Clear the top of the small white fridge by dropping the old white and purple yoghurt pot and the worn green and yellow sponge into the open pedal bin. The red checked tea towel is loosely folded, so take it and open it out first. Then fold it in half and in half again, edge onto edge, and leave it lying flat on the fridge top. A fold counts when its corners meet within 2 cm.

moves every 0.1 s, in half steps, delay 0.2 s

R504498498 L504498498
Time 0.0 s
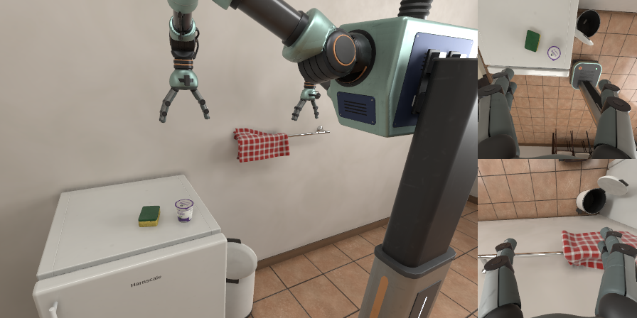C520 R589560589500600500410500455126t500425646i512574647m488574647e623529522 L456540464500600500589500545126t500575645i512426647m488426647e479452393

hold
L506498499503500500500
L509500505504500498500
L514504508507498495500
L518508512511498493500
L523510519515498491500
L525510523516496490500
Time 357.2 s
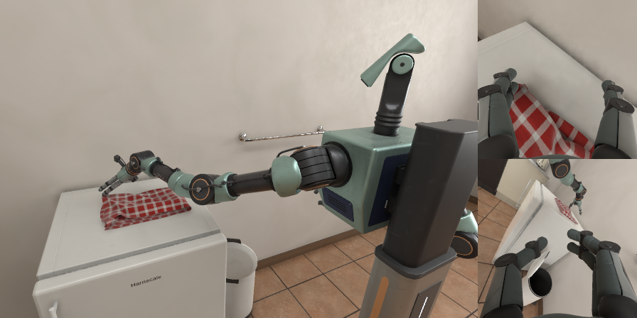C520 R586620482402512487483430569030t500476645i512523647m488523646e689624424 L373621500433561542543485589126t500580643i512430647m488429647e479589433

hold
hold
L506486494499504503500
L511476492497508504500
L515474490497510504500
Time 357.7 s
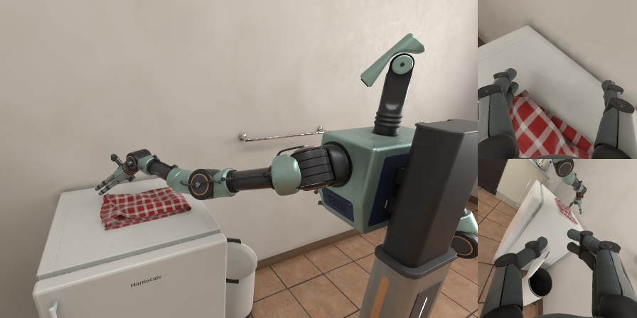C520 R586620482402512487483430569030t500476645i512523647m488523646e689624424 L371621500433561542543485589126t500580643i512430647m488429647e478588433

L518480491497508504500
L523486497
L530490502
L538492507500502500500
L541496512
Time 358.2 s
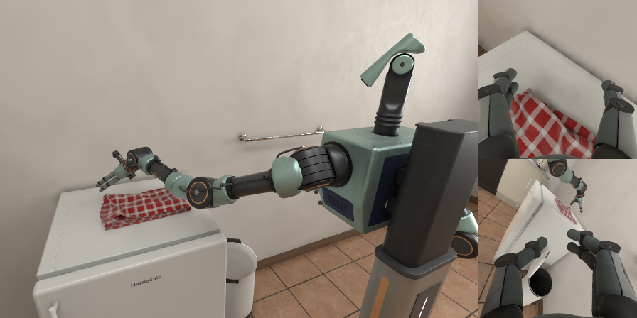C520 R586620482402512487482430569030t500476645i512523647m488523646e689624425 L375616498434560545549488587126t500580643i512430647m488429647e479593426

L539506527
L533518537
L520514528
L507502510
hold
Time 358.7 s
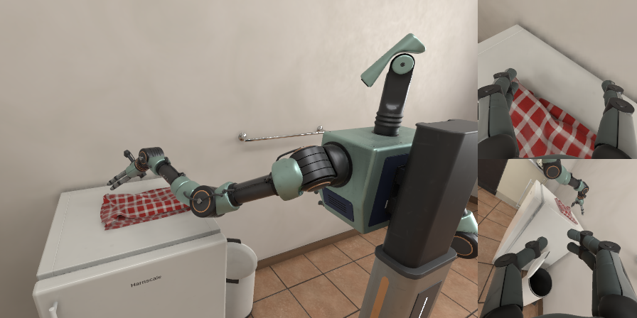C520 R586620482402512487482430569030t500476645i512523647m488523646e689624425 L384618504435560546549488586126t500580643i512430647m488429647e482599427

hold
hold
hold
L501514502498500501500
L498528505497502504500
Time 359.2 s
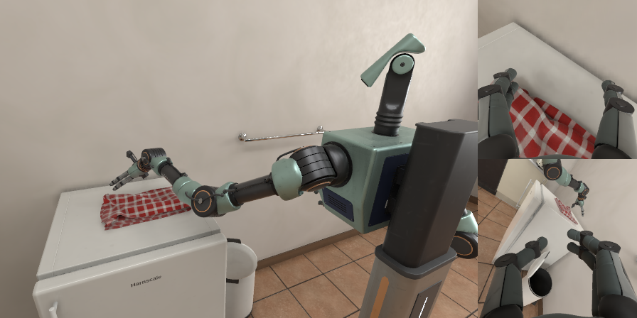C520 R586620482402512487482430569030t500476645i512523647m488523646e689624424 L384618504435560546549488586126t500580643i512430647m488429647e482599427

L497530504497502504500
L496522502497502504500
L492512498
L487504493
L483500489
